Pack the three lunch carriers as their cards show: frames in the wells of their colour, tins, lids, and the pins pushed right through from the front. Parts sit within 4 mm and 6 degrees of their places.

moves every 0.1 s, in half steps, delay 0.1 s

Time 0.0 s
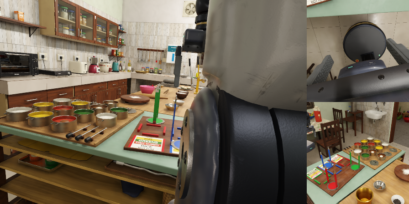C512 R533513358500600500600500496110e525424280

hold
B502503500
B508510500
R498500501 B516520500
B524529500
B530537500
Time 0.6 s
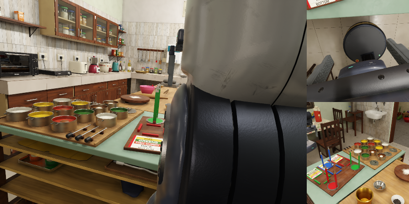C512 R525513364500600500600500496110e517424286

B534543500
B538547500
B539549500
B539548499
B538547499
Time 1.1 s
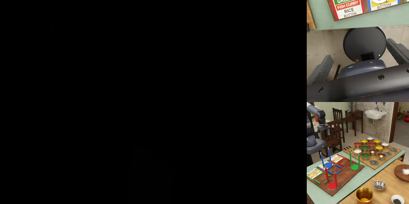C512 R503513383500600500600500496110e498424303

B535543500
B529537500
B523529500
B516520500
B509510500
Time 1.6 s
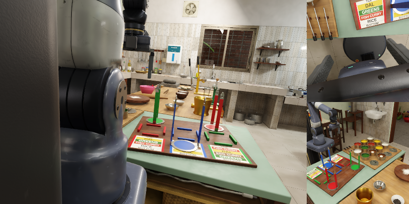C512 R482513401501600500600499496110e475424323

hold
hold
hold
hold
hold
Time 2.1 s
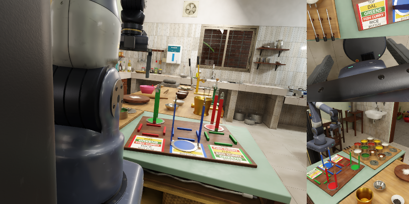C512 R482513402500600500600500496110e474424323

hold
R507500512500510500460
R512500526500520500460
R518502539500528500460
R519502543500534500460
R520502545500536500460
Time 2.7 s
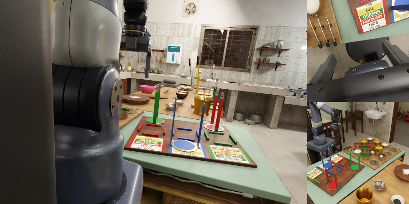C512 R485513407500600500598500483091e475424329

R522502546500536500460
R522502546500536500464
R519502546500536500500
R519502546500536500500
R520502545503534500500
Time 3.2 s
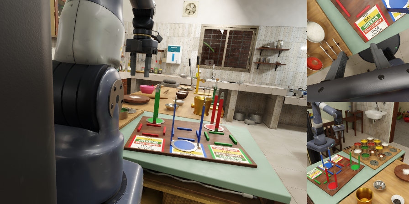C512 R491514421500600499585499447041e478427344

R522500546503534500500
R520500545500536500500
R520502545500536500500
R520502545500534500500
R520500545500536500500
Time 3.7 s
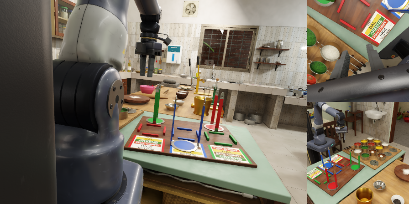C512 R496514433500600499563500422037e481431356

R520502545502536499500
R520502545502536499500
R519500546500534500500
R519500546500534500500
R520502545502536499500
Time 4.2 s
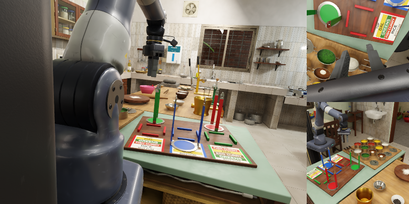C512 R502514446500600499533499406037e484437368

R522502543502536499500
R520502545501536502500
R520506545501534502500
R518510541500532500500
R514522532502526499500
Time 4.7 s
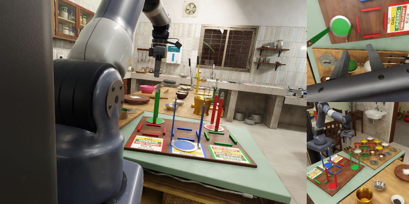C512 R507515458500600500503500400037e487443377

R509530518502516499500
R505520506
hold
hold
hold
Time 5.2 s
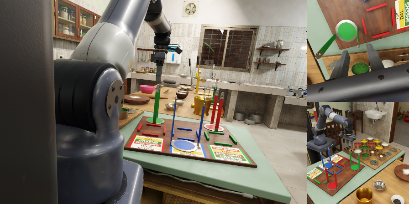C512 R509521463500600500489500401037e488448382

hold
hold
R500496497
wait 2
R500498497
hold
R500502497
R500522497
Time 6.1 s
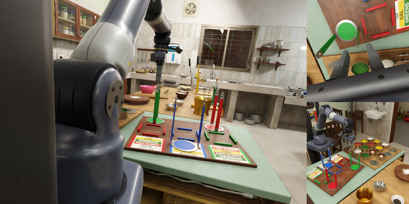C512 R509521463500600500490500401037e488447382

R500544497
R500562497
R500566497500500500464
R500558497
R500536497
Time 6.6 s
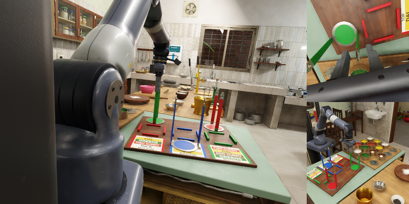C512 R509536463500600500490500401026e489450385

R500516497
R500498497
R502470496
R508446494
R529440482
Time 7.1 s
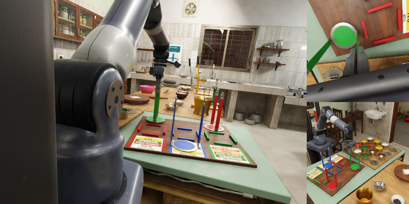C512 R509534462500600500490500401003e489450385

R554450468
R576474454
R590492447
R596500442
R595498443
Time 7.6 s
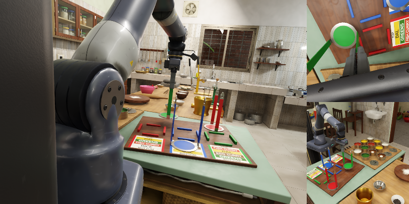C512 R527527451500600500490500401003e495445377

R593500441
R595500440
R596500442
R595500443
R595500443
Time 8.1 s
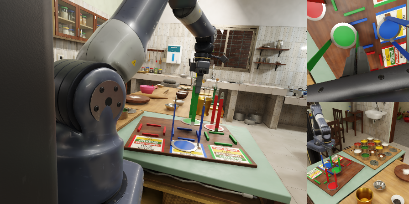C512 R553527436500600500490500401003e505444370

R595500443
R590502444
R584504448
R562516462
R533526478
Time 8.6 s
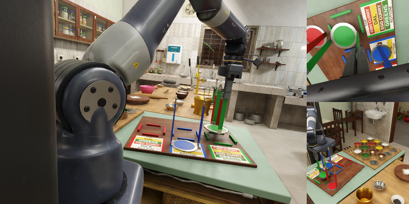C512 R578528421500600500490500401003e517447365

R511518492
hold
hold
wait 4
R497498500
hold
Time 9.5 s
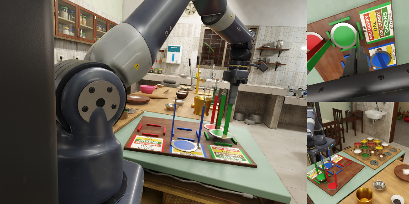C512 R580532419500600500490500401003e520449365

hold
hold
R497504500502502499500
R496512498
R496518498
R499518498
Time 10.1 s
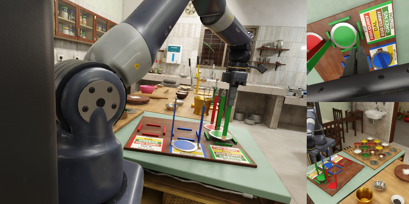C512 R580535419500600500489500401003e520449365

R500518500
R499516498
hold
R499500498
hold
hold
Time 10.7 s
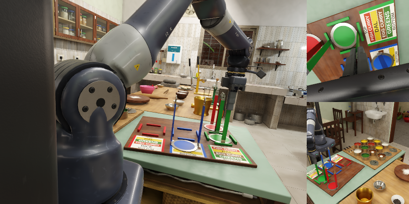C512 R580538419500600500489500401003e521450366

R499500498500500500521
hold
hold
hold
hold
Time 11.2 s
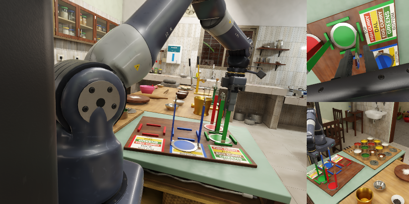C512 R580538419500600500489500401024e521450366

hold
R499482498
R499454498
R500426500500498500500
R500412503500494500500
R502418509500486497525
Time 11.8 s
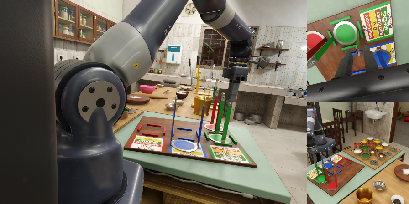C512 R580527419500600500490500401024e519448365

R502440516500476497500
R503468520500468497500
R503490525500464497500
R503500525499464496500
R503502525501466494500
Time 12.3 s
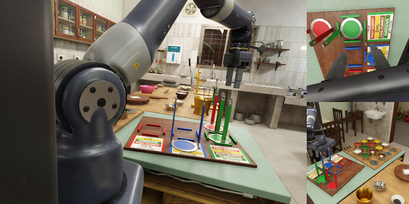C512 R581516425503600501517500401049e518448366

R502502523502464496500
R503500525502464496500
R503502525502466496500
R503502525502464496500
R502502523503464498500
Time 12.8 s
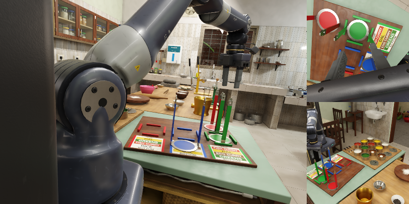C512 R582517433506600504552500414049e519452370

R502500523503466498500
R502502523502464496500
R502500526502464496500
R502500526503464498500
R502502523503464498500
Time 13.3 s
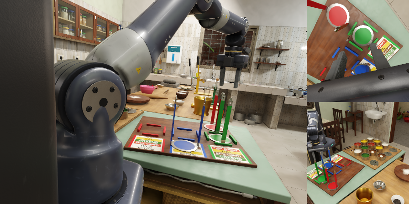C512 R583518439507599508575500434049e521455373

R502502523503466498500
R501502524503466498500
R502500526504464499500
R501500524504464499500
R502504523504464499500
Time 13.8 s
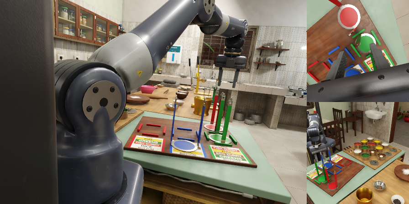C512 R584518446505599513593501463049e523460377

R501508524504466499500
R501516519503472498500
R499528513502480499500
R498526507503488500500
R500514503
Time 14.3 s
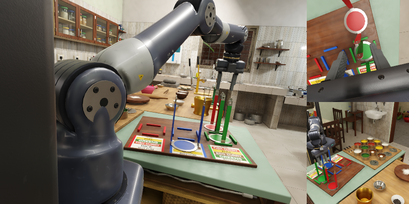C512 R584524452501599516599501488049e526467380

hold
hold
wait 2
R500522500
R501546504
R502562509500498500500
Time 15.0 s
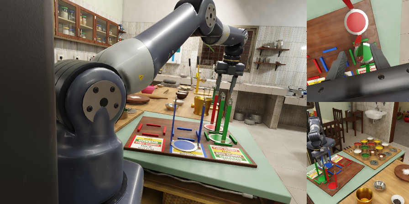C512 R584526452501599517599501489049e526467380

R500566510500498500460
R499554508500500500460
R498532504500500500462
R498514501
R499498498
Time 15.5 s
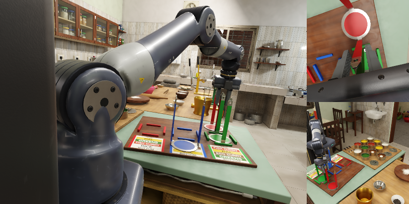C512 R585541455501599516599501490027e528473383

R500470497
R499442498
R488422501
R472420506
R443448510
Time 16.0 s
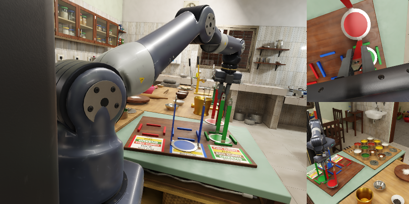C512 R584532455501599516599501490016e527471383

R415478510
R398496500
R393504486
R394508474
R398506463
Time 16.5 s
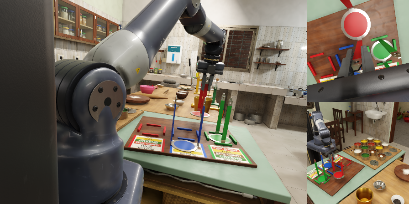C512 R559526456501599517599500490016e509450376

R401506453
R404508447
R407508441
R408508439
R409508437
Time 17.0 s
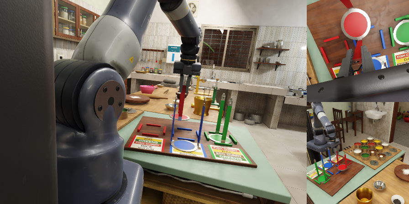C512 R535529444501599517599500490016e497438366

R409508440
R411508446
R414510454
R438520469
R465528483
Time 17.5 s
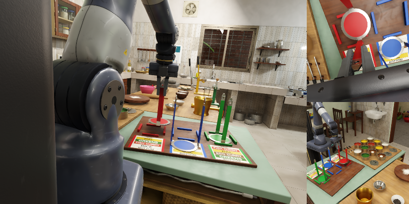C512 R508532429501599517599500490016e484429352

R485518493
R496504498
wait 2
R502498499
hold
R503500498
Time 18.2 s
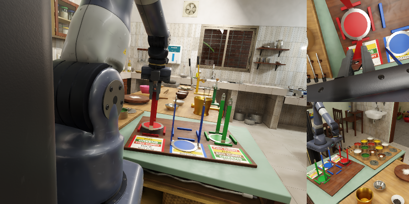C512 R505536427501599516599501490016e483429352

hold
hold
hold
R500504503502502499500
R498512504
R497518502
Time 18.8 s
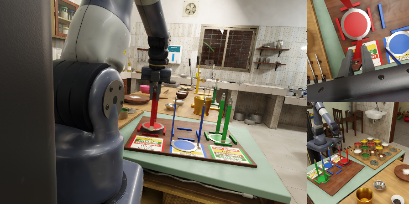C512 R506537428501599517599500489016e484430353

R497518500
R499518498
R502516499
R502508499
hold
